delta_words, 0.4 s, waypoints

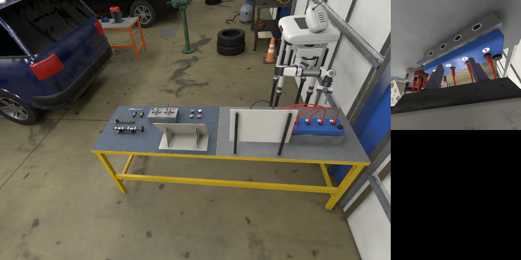R 904 1119 1385, -25 85 -46, 89 1 -46, 60. Base. Camera 1356, -7 69 72, 100 10 0

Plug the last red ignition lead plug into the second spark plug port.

done
